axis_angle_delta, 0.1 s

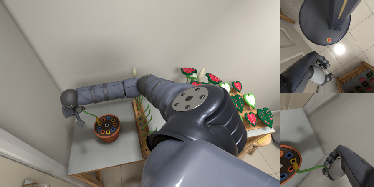R 592 -223 1028, 19 -59 -78, 58 71 -39, 0, tips 13 26 124, 19 43 117, 5 35 96, -9 33 67, -20 34 63. L -96 308 594, -61 52 -59, -40 44 80, 21, tips 15 -29 124, 21 -64 125, 4 -65 125, -12 -65 122, -28 -67 109. Base. Head -56 49. Camera 94 -65 1635, 37 -55 -75, -83 -56 0

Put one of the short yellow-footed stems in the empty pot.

right position: 0.0 0.1 -0.6; rotation: -0.01 0.04 1.00 0.9; thumb: 0.0 0.7 -0.1; index: 0.0 -0.2 -0.1; middle: 0.0 -0.1 0.0; ring: -0.1 0.0 0.0; little: 0.1 0.0 0.0
left gripper: 2.1; thumb: 0.0 0.0 0.0; index: 0.0 0.0 0.0; middle: 0.0 0.0 0.1; little: 0.0 0.0 0.0
base: 0.0 0.0 0.0
